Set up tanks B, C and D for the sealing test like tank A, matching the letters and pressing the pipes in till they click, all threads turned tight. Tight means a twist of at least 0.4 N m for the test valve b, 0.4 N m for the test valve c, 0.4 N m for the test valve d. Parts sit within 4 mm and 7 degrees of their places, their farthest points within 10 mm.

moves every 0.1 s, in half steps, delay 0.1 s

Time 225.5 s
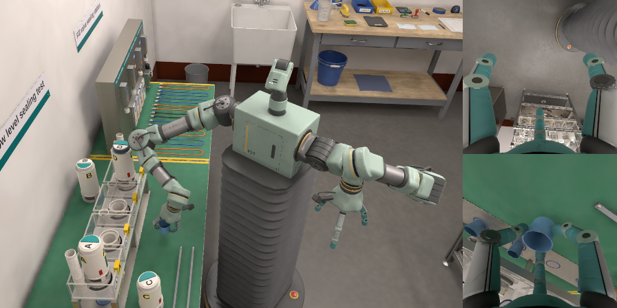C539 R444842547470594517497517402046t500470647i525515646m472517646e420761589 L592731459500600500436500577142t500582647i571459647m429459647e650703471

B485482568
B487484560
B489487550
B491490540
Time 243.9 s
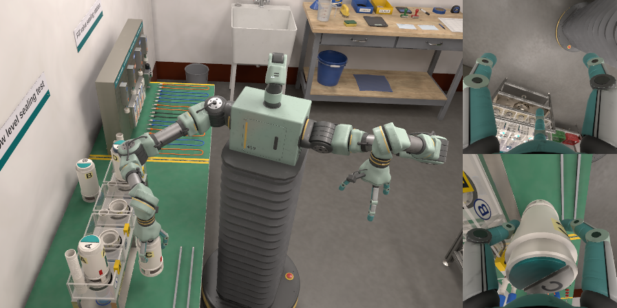C539 R438804491500600499577500436074t500457646i539523646m460524646e416749559 L617731484500600500419500558142t500582647i571459647m429459647e672703516

R473392610503476499500
R467396611501474498500
R459402614500472500500
R451412616500472500500
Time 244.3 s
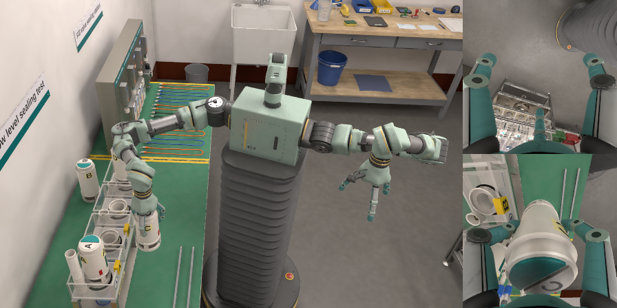C539 R433786509500600499586500448074t500457646i539523646m460524646e407736577 L617731484500600500419500558142t500582647i571459647m429459647e672703516

R440426620500470500500
R430442622501468498500
R420460623503466499500
R412476621502466501500i448471467
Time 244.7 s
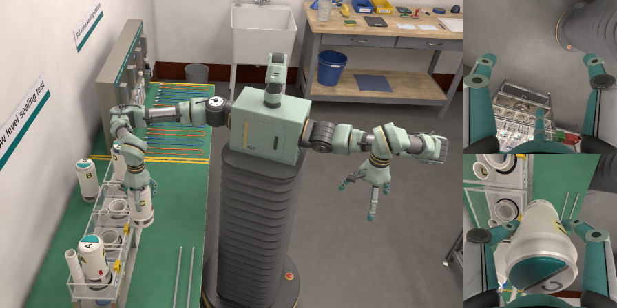C539 R426776525500600499592500461074t500457646i539523646m460524646e404732591 L617731484500600500419500558142t500582647i571459647m429459647e672703516

R407490619502466501500
R403502614500468500500
R397514607500468500500
R397528600500470500500
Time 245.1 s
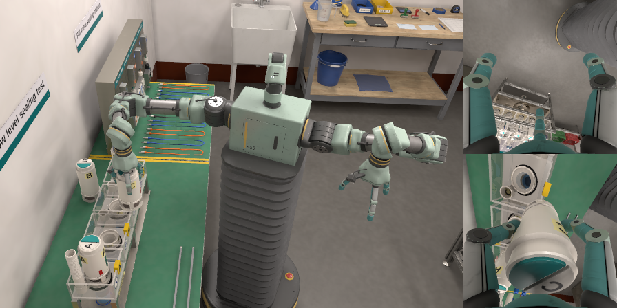C539 R412774542500600500597500478074t500457646i539523646m460524646e404730611 L616731485500600500419500558142t500582647i571459647m429459647e672703516

R412550578501476503500
R435568556501482503500
R461572532
R480562517
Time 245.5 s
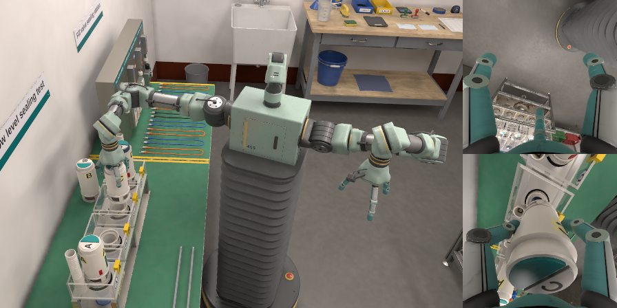C539 R396783556500600500600500492074t500457646i539523646m460524646e407728626 L616731485500600500419500558142t500582647i571459647m429459647e671703516

R494544508
R500526504
hold
hold
